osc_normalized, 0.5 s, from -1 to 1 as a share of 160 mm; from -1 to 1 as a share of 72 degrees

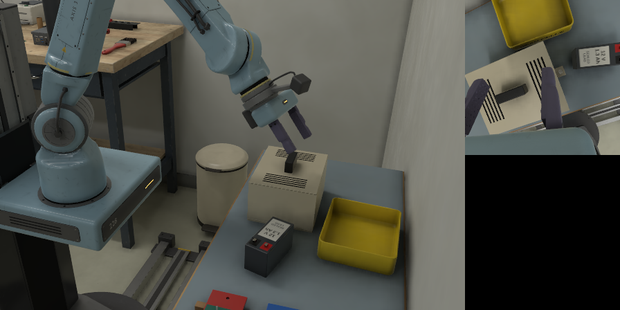R 571 -51 170, 61 -15 -78, -20 -98 3, 66. Camera 693 -795 544, -26 84 -47, 95 30 1

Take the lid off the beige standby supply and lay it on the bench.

[0.141, 0.119, -0.006, 0.016, -0.005, -0.043, -0.83]
